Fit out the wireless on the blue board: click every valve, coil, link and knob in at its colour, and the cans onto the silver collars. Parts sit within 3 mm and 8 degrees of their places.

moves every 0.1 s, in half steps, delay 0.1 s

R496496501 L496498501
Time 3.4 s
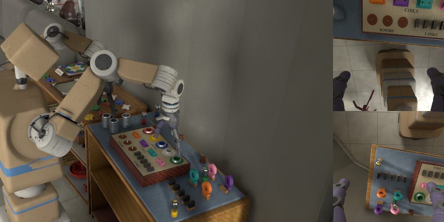C528 R514689541500600500440500580126t500426646i500574647e457614538 L444701628500600500560500420126t500575646i500426647e389622640

B501502503
B505509512
B511518525
R496496507 B516526537
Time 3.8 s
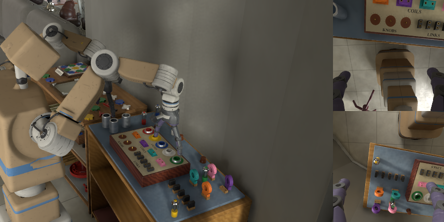C528 R514689547500600501438499579126t500426646i500574647e457614541 L442701632500600501562501421126t500575646i500426647e388622642

B520534548
B523541556
B526548566
B528551571
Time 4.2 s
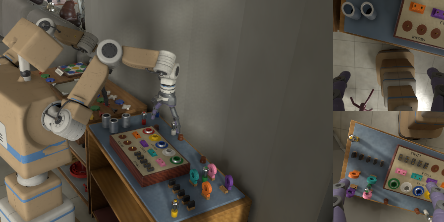C528 R510689595500600500425500566126t500426646i500574647e454614579 L423701665500600500575500434126t500575646i500426647e367622666

B529554574
B530557577
B530557578
B529553573
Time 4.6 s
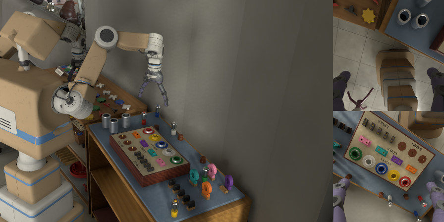C528 R494689645500600500413500550126t500426646i500574647e445614613 L395701697500600500587500450126t500575646i500426647e344622684

B528551570
B525546563
B522539554
B518532545
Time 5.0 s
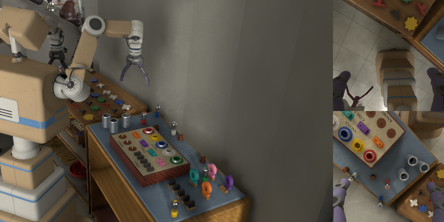C528 R469689691500600500405500531126t500426646i500574647e427614651 L361701722500600500595500469126t500575646i500426647e313622699

B514524534
B509516522
B504507509
hold
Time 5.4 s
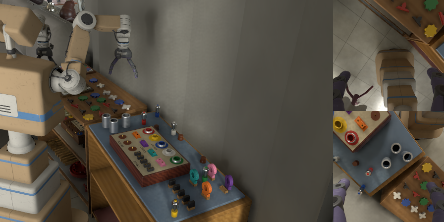C528 R454689710500600500403500523126t500426646i500574647e414614669 L344701731500600500597500477126t500575646i500426647e296622704

hold
hold
hold
hold
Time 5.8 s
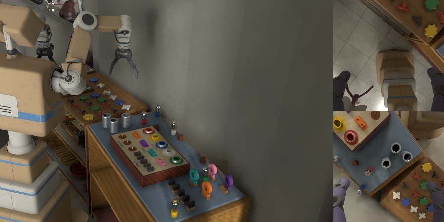C528 R455689710500600500403500523126t500426646i500574647e414614670 L345701730500600500597500477126t500575646i500426647e296622705

hold
hold
hold
R497508497e505514504 L496508499e504514501
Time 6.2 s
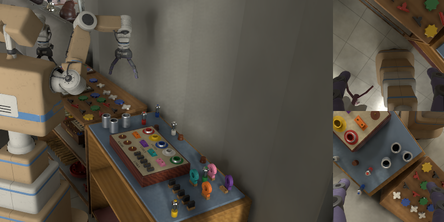C528 R455689710500600500403500523126t500426646i500574647e414614670 L345701731500600500597500477126t500575646i500426647e296622705

R496524499e504530506 L496524499e503530505
R498536499e504542508 L497536497e503542505
R499540497e504548508 L499540497e503546505
R497532497e504542508 L499534497e503542505
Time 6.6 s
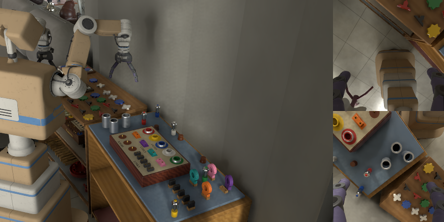C528 R455696710500600500403500523126t500426646i500574647e414619671 L345707731500600500597500477126t500575646i500426647e296627705

R497516497e503528505 L497518497e503528505
hold
hold
R497498497
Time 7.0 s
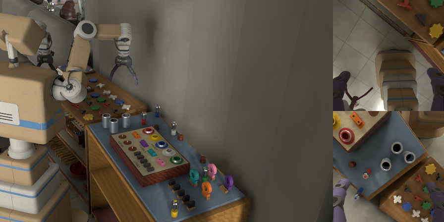C528 R455699710500600500403500523126t500426646i500574647e413624671 L345711731500600500597500477126t500575646i500426647e295633706

hold
hold
R513518506503500499500t500512500i500488500
R529540514507500498500
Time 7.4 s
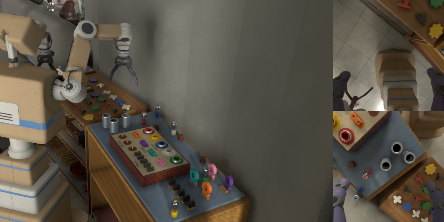C528 R455700710500600500403500523126t500426646i500573647e413625671 L345711731500600500597500477126t500575646i500426647e295633706

R542560520509502497500t500511499i500489499
R545570523511502497500t500507499i500490499
R545576523511502497500t500506500i500489500
R548580522512502495500t500506500i500488500
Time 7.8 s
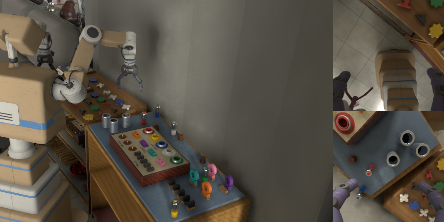C528 R465714715501600507403499524099t500441646i500557646e418631677 L345711731500600500597500477126t500575646i500426647e295633706

R547580524514500496500t500506500i500488500
R545580523514500496500t500507500i500488500
R545580523512502495500t500507500i500488500
R543576522512502495500t500508500i500489500
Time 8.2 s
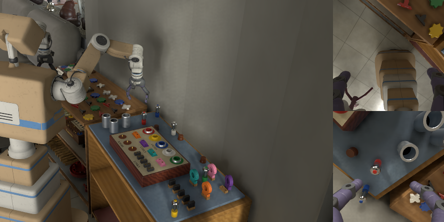C528 R476732720503599515403499524077t500449646i500543647e427642682 L345711731500600500597500477126t500575646i500426647e295633706

R534566517512502495500t500508500i500495500
R523548512509500497500t500508500i500496500
R511526506505500497500t500508500
Rt500502500i500494499
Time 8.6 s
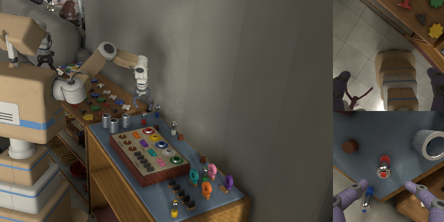C528 R483746724505598521403500525058t500460646i500535647e435654685 L345711731500600500597500477126t500575646i500426647e295633706

Rt500512498i500480495
Rt500503500i500496500
Rt500502500i500506501
Rt500498501
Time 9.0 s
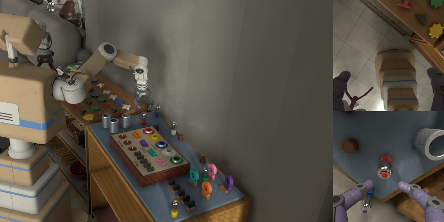C528 R483746724506597522403500525045t500466646i500527646e434654685 L345711731500600500597500477126t500575646i500426647e295633706

hold
R494494498
hold
R497494497
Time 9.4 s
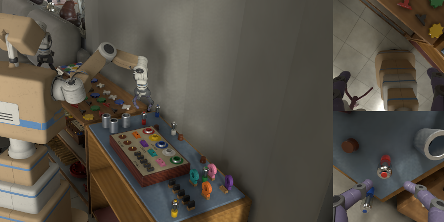C528 R483746724506597522403500525052t500465646i500534646e434654685 L345711731500600500597500477126t500575646i500426647e295633706

hold
hold
R502496488
R507496479
R506496483
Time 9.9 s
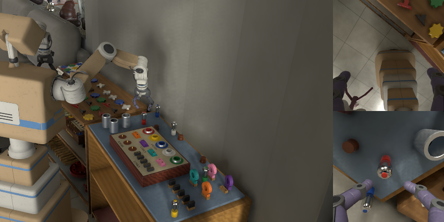C528 R483745723506597522403500525052t500465646i500534646e434653685 L345711731500600500597500477126t500575646i500426647e295633706

hold
hold
hold
R497520497t500505500i500495500
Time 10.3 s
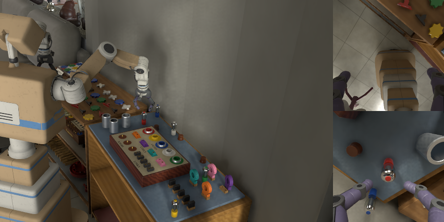C528 R484745722506597522403500525052t500465646i500534646e435653685 L345711731500600500597500477126t500575646i500426647e295633706

R499540497
R498542499t500505500
R498532499t500505500i500495500
R497520497t500505500i500495500
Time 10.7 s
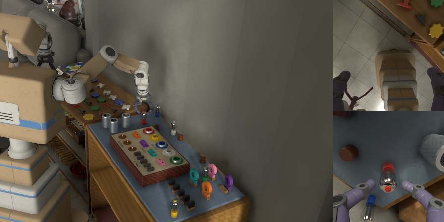C528 R484753722506598521403500525042t500470646i500530646e436658686 L345711731500600500597500477126t500575646i500426647e295633706

R497508497t500505500
Rt500505500i500496500
Rt500505500i500496500
Rt500505500i500496500
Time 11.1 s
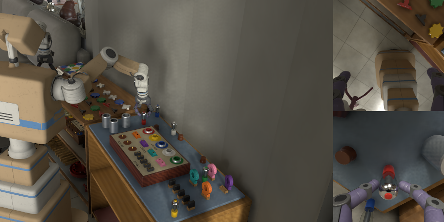C528 R484756722506597522403500525031t500477646i500524646e436660686 L345711731500600500597500477126t500575646i500426647e295633706

Rt500501500i500499500
Rt500511496i500483495
Rt500522490i500467485
R498494499500502500500t500530484i500457475
R499478497500504500500t500529485i500459476
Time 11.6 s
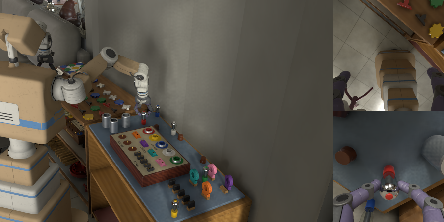C528 R484756722506597522403500525026t500480646i500522646e436660686 L345711731500600500597500477126t500575646i500426647e295633706

R499458491500506500500t500529485i500458476
R501446471500512500500
R507442447500520500500e490450486
R512448432500524500500e493450483
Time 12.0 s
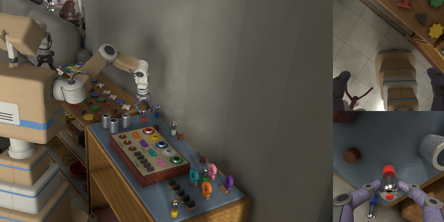C528 R485749719507597521405500530024t500481645i500522646e434654685 L345711731500600500597500477126t500575646i500426647e295633706

R514456425498524499500
R513464422498524499500
R513466420498524499500
R513468420498522499500
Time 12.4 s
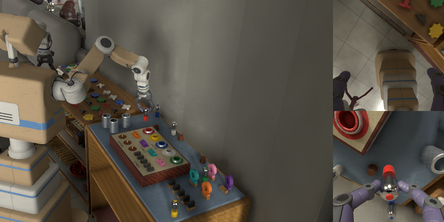C528 R488739701511597519413500549024t500481645i500522646e432643681 L345711731500600500597500477126t500575646i500426647e295633706

R513472420498522499500
R515476416497524501500
R513480420497522501500
R511494434498520499500
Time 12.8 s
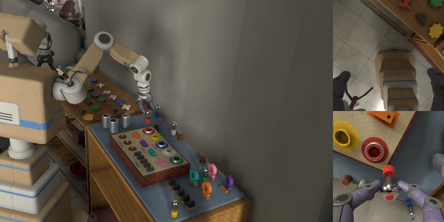C528 R491734686514598517421501562024t500481645i500522646e433638678 L345711731500600500597500477126t500575646i500426647e295633706

R509506454498516499500
R504506476
hold
hold
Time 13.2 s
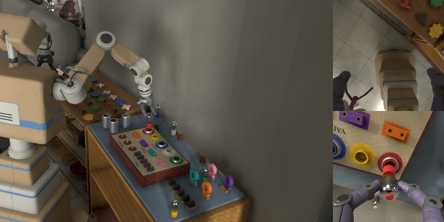C528 R493735675516598514429501570024t500481645i500522646e436638676 L345711731500600500597500477126t500575646i500426647e295633706

hold
R494500498504502501500
R493506496507502504500
R495510496
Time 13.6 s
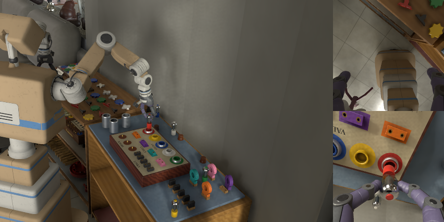C528 R493735675515598515429500571024t500481645i500522646e437638676 L345711731500600500597500477126t500575646i500426647e295633706

R497512497504500501500
R498512499
R498510499
R498506499
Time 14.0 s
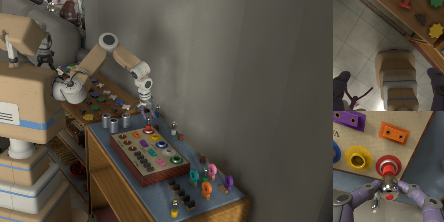C528 R493738675514597518429497571024t500481645i500522646e439639675 L345711731500600500597500477126t500575646i500426647e295633706

hold
hold
hold
R496508499
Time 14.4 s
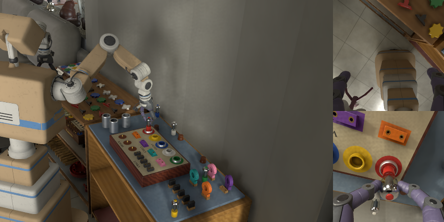C528 R493740675514597518429497571024t500481645i500522646e440640676 L345711731500600500597500477126t500575646i500426647e295633706

R496520499
R498522499
R499526497t500527487
R499526497t500528486
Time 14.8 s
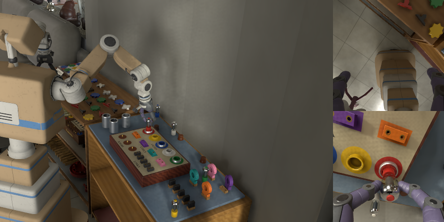C528 R493741675515597518429497571024t500482644i500523646e441642676 L345711730500600500597500477126t500575646i500426647e295633706

hold
hold
hold
R496508499
R496496499
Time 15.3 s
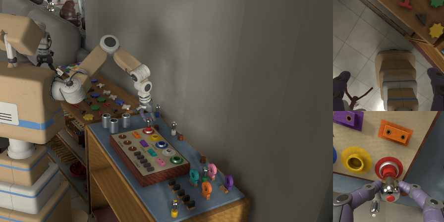C528 R493742675514597518429497571024t500482644i500523645e441642676 L345711731500600500597500477126t500575646i500426647e296633706

R497492497
R497492497
R494492498
hold
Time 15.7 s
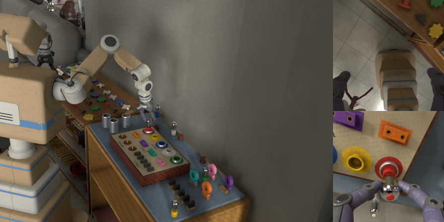C528 R493741675514597518429497571024t500482644i500522646e440641676 L345711731500600500597500477126t500575646i500426647e296633706

hold
R497494497t500522490i500467484
R497496497t500508497i500488496
R497494497t500499500i500501500
R498488499t500497500i500503500
R510480508500504500500t500495500i500504500
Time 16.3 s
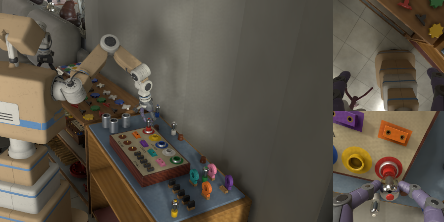C528 R493741675514597518430497571028t500479645i500524646e440641676 L345711731500600500597500477126t500575646i500426647e295633706

R528476518501508498500t500487500i500511500
R553490532499512497500t500488501i500511500
R569506546498516499500i500506500
R576512550498518499500
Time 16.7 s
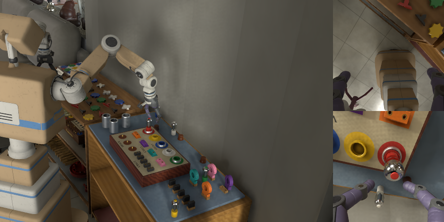C528 R501739681515597516435498576050t500467645i500534646e442641675 L345711731500600500597500477126t500575646i500426647e295633706

R577514548499516497500
R577514548501516496500
R575516548501516496500
R561518539501514498500
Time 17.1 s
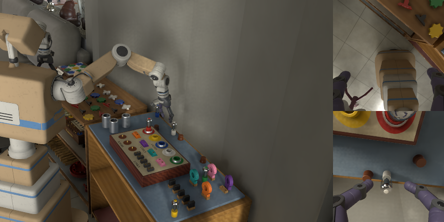C528 R519742692518598513444499583052t500466646i500535646e454650672 L345711731500600500597500477126t500575646i500426647e295633706

R547516530501512498500
R525508514
hold
hold
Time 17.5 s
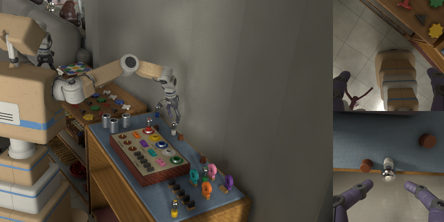C528 R528746697519598511450500587052t500466646i500534646e463660666 L345711731500600500597500477126t500575646i500426647e295633706

R496496499501500498500
R496500499t500505500i500496500
R497518497
R497536497i500496500
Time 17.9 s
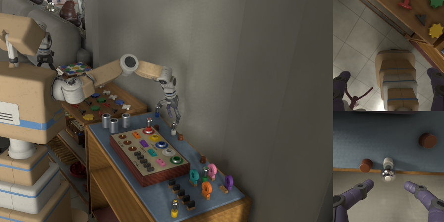C528 R527748697519597511450500587046t500469646i500532646e463661667 L345711731500600500597500477126t500575646i500426647e295633706

R497540497t500505500i500496500
R497532497i500496500
R497518497t500505500i500496500
R496506499t500504500i500496500
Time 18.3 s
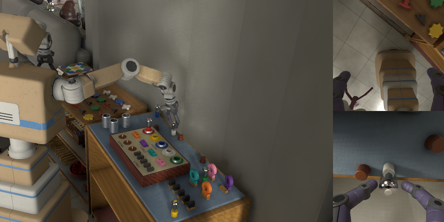C528 R528755697519597511450500587038t500474646i500528646e464665667 L345711731500600500597500477126t500575646i500426647e295633706

R494500498t500504500i500496500
Rt500504500i500496500
R496496499t500504500i500496500
Rt500501500i500499500
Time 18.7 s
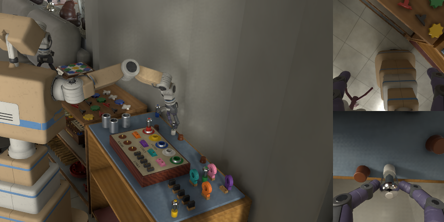C528 R528756697520597511450500587029t500479646i500525646e464666667 L345711731500600500597500477126t500575646i500426647e295633706

Rt500511496i500483495
Rt500522490i500467485
R497494497t500529485i500458477
R497478497500498500500
R495458490500494500500t500529485i500458477
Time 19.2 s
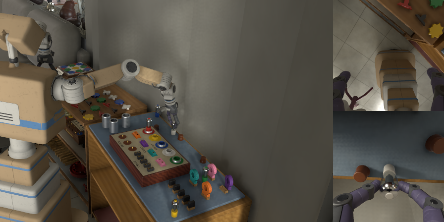C528 R528755697519597511450500587025t500481645i500522646e464665667 L345711731500600500597500477126t500575646i500426647e295633706

R493448464500484500500
R490444434500476500500t500528486
R489450412500470500500
R489462400500468500500
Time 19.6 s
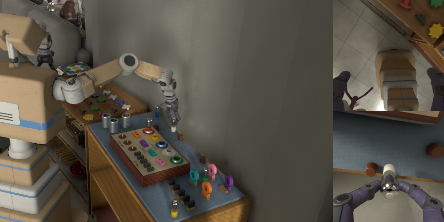C528 R527746690518597514441500581025t500481645i500522646e463657666 L345711731500600500597500477126t500575646i500426647e295633706

R489468393499468502500
R490472394497468501500
R490474394497468501500
R487472391499468502500
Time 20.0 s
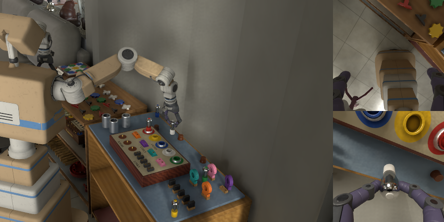C528 R525739668515597518423500564025t500481645i500522646e464650661 L345711731500600500597500477126t500575646i500426647e295633706

R489472391499468502500
R490476394498468499500e525478435
R489484400498470499500e523476430
R489488404499470502500e522484427
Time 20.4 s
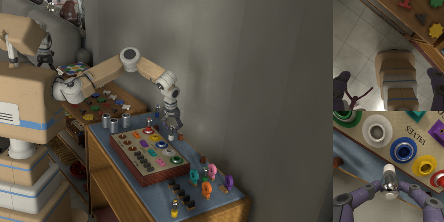C528 R523734645510597520410500544025t500481645i500522646e469646649 L345711731500600500597500477126t500575646i500426647e295633706

R493500426497476501500e520498445
R493508449498482499500
R495506475
hold
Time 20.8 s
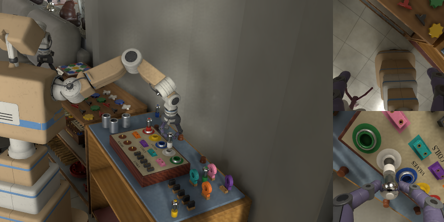C528 R521734629505598521404499527025t500481645i500522646e473644637 L345711730500600500597500477126t500575646i500426647e295633706

hold
hold
R497506497
R497514497502500501500
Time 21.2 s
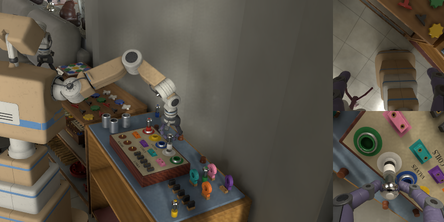C528 R521735628505598521404500526025t500481645i500522646e473645637 L345711731500600500597500477126t500575646i500426647e295633706

R496520499
R498522499
R498524499
R498524499
